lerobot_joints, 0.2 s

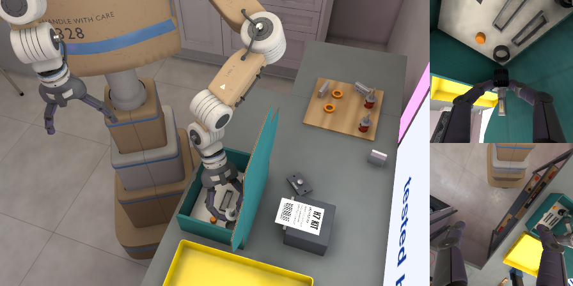R joints 119 0 -95 92 -84 28 92, 343 -51 338, 0 0 -100, 0 100 0, 126, tips 0 -74 146, 0 74 147. L joints 81 28 -109 87 -53 -38 66, 526 259 102, 53 12 -84, -22 98 0, 24, tips 0 20 146, 0 -20 146. Torso joints 612. Base. Camera 950 209 985, -60 4 -80, 17 98 -7
{"right_j1.pos": 118.7, "right_j2.pos": -0.1, "right_j3.pos": -95.0, "right_j4.pos": 92.2, "right_j5.pos": -83.9, "right_j6.pos": 28.1, "right_j7.pos": 92.5, "right_grip.pos": 100, "right_thumb_x.pos": 0.0, "right_thumb_y.pos": -74.4, "right_thumb_z.pos": 146.1, "right_index_x.pos": 0.0, "right_index_y.pos": 73.6, "right_index_z.pos": 146.7, "left_j1.pos": 80.9, "left_j2.pos": 28.1, "left_j3.pos": -109.2, "left_j4.pos": 87.0, "left_j5.pos": -52.9, "left_j6.pos": -38.2, "left_j7.pos": 66.2, "left_grip.pos": 19, "left_thumb_x.pos": 0.0, "left_thumb_y.pos": 20.3, "left_thumb_z.pos": 145.6, "left_index_x.pos": 0.0, "left_index_y.pos": -20.2, "left_index_z.pos": 146.0, "t1.pos": 612.3, "forward.pos": 0.0, "left.pos": 0.0, "turn_left.pos": 0.0}

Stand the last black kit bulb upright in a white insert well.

{"right_j1.pos": 118.7, "right_j2.pos": -0.1, "right_j3.pos": -95.0, "right_j4.pos": 92.2, "right_j5.pos": -83.9, "right_j6.pos": 28.1, "right_j7.pos": 92.4, "right_grip.pos": 100, "right_thumb_x.pos": 0.0, "right_thumb_y.pos": -74.4, "right_thumb_z.pos": 146.1, "right_index_x.pos": 0.0, "right_index_y.pos": 73.6, "right_index_z.pos": 146.7, "left_j1.pos": 79.0, "left_j2.pos": 27.0, "left_j3.pos": -110.0, "left_j4.pos": 84.1, "left_j5.pos": -50.6, "left_j6.pos": -38.3, "left_j7.pos": 64.2, "left_grip.pos": 7, "left_thumb_x.pos": 0.0, "left_thumb_y.pos": 7.5, "left_thumb_z.pos": 140.7, "left_index_x.pos": 0.0, "left_index_y.pos": -1.7, "left_index_z.pos": 139.0, "t1.pos": 612.3, "forward.pos": -0.1, "left.pos": 0.0, "turn_left.pos": 0.0}
